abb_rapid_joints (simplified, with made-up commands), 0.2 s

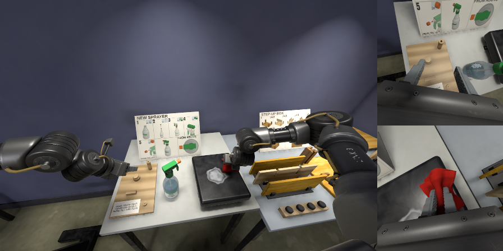R joints 89 48 -113 118 -68 -42 -2, 523 -354 919, 48 -18 -86, -35 -94 0, 16. L joints 100 40 -108 125 -53 -29 -42, 537 167 1027, 51 -30 -81, -50 -87 0, 66. Torso joints 794. Base. Camera 134 -19 1506, 79 -19 -58, -23 -97 0
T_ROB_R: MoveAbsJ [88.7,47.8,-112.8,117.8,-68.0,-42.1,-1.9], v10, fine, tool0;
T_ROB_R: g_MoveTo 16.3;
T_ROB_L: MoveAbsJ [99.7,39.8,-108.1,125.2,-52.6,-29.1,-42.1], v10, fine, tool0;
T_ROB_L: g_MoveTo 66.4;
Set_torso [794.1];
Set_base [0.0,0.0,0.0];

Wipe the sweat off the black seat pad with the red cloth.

T_ROB_R: MoveAbsJ [88.4,47.3,-112.8,117.3,-68.1,-41.7,-1.5], v20, fine, tool0;
T_ROB_R: g_MoveTo 8.9;
T_ROB_L: MoveAbsJ [99.7,39.7,-108.1,125.0,-52.7,-29.0,-42.2], v10, fine, tool0;
